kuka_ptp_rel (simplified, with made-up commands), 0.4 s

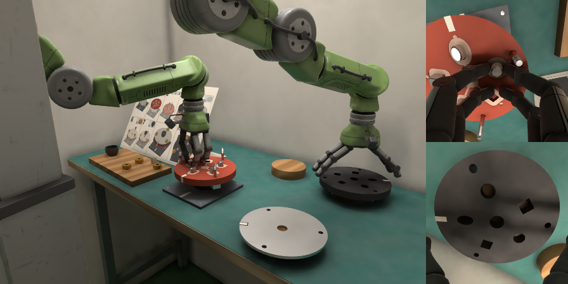R joints 28 30 30 16 153 90 8, 552 -453 57, 0 0 -100, -46 89 0, 126, tips 19 -101 127, 18 102 129, -18 102 129, -18 -101 130. L joints -36 -8 33 75 43 -124 -34, 394 -33 82, 0 0 -100, 41 91 0, 18, tips 18 17 146, 18 -17 146, -18 -11 144, -18 11 144. Torso joints 814. Base. Camera -304 -528 406, 81 50 -30, 52 -85 -2

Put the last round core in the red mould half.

L: PTP_REL {A1 0.08, A2 -0.29, A3 0.99, A4 0.18, A5 0.85, A6 -1.40, A7 0.77}
L: GRIP(35.2)
L: SET_thumb({thumb_x 0.0, thumb_y 2.7, thumb_z 0.8})
L: SET_index({index_x 0.0, index_y -4.0, index_z 0.8})
L: SET_middle({middle_x 0.0, middle_y -3.7, middle_z 1.2})
L: SET_ring({ring_x 0.0, ring_y 3.7, ring_z 1.2})
